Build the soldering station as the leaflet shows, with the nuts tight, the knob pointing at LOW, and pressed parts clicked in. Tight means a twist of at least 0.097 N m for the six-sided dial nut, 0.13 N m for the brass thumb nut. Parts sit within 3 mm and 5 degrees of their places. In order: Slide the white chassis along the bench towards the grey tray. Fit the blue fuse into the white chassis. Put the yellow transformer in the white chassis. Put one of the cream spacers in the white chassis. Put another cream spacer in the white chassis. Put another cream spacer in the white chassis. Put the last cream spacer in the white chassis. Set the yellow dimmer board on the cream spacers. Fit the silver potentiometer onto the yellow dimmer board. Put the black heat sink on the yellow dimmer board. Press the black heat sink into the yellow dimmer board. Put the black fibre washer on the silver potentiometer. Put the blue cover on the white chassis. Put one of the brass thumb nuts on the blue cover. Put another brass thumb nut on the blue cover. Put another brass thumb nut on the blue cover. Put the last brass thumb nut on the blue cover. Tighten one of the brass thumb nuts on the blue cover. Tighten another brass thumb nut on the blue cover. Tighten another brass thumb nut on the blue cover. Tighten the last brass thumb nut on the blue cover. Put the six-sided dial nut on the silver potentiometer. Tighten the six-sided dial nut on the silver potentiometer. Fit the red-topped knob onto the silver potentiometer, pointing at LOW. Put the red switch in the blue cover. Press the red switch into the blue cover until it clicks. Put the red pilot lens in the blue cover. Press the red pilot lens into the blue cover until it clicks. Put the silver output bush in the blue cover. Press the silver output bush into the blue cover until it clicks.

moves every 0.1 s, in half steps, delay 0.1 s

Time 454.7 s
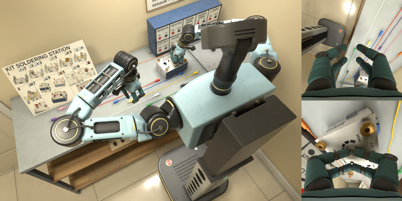C557 R524725466470595509504511401005t519489609i519511609m481506607r481495607e613657444 L471688375500600500428500569022t518518631i519481631m481481631r481519631e430640311

R505498515486622510500t500508495i500488492m500492494r500508494
R508500514482622506500
R510502514483622504500
R514500511494624506500
R516500508506626509500e467498503
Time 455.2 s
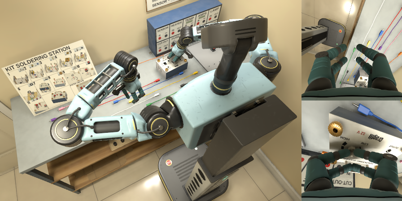C557 R525725470479595523429502430005t519490608i519511609m481506607r481495607e611656445 L471688375500600500428500569022t518518631i519481631m481481631r481519631e430640311

R517498506515626510500e463498503
R518498502518626509500e454502502
R519500500511624512500e452512501
R518502497501622517500e465518499
R519504496494620525500e479520499
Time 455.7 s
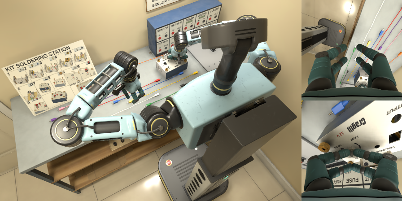C557 R529725471501592539400498508004t519490608i519511609m481506607r481495607e603656445 L471688375500600500428500569022t518518631i519481631m481481631r481519631e430640311

R519504493493620531500e494520499
R518504490501620524500e482516498
R516502486509622512500t500506496i500487490
R512502484503626499500
R508502484494632491500
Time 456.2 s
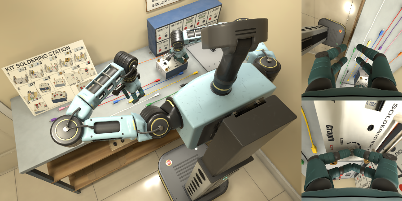C557 R532725469517594531439485578004t519490607i519511610m481506607r481495607e599660445 L471688375500600500428500569022t518518631i519481631m481481631r481519631e430640311

R504502482479636492500
R503502480473638495500e438524485
R501502479475636499500e459522486
R498502480483628501500t500505497i500491492m500493495r500506495e480520490
R497502482492610502500t500502499i500497498m500498499r500502499e495514497
